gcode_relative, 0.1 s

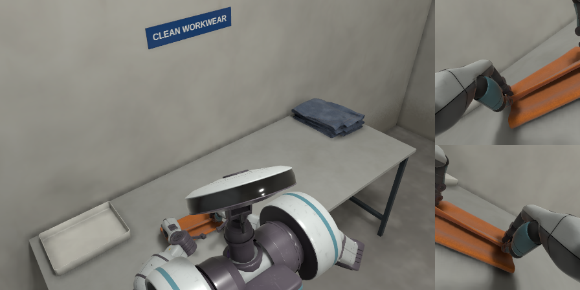R 635 -290 852, 44 2 -90, 89 -11 44, 0, tips 21 41 154, 29 61 154, 6 61 153. L 663 -65 851, 43 0 -90, -90 6 -43, 0, tips 22 -45 153, 31 -64 155, 6 -63 155. Base. Camera -426 368 2176, 68 -45 -58, -58 -81 -4

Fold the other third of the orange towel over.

T1 G91 G1 X0.0 Y0.0 Z0.0 A0.0 B0.0 C0.0 S0.4
T2 G91 G1 X-0.2 Y0.7 Z-0.3
